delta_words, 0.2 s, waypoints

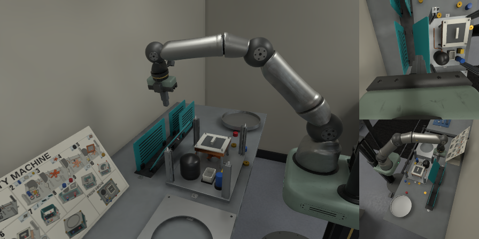R -75 366 903, 9 98 19, 91 0 -42, 0. Base. Camera 671, -2 44 90, 100 5 0

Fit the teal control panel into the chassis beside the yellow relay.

R right 0
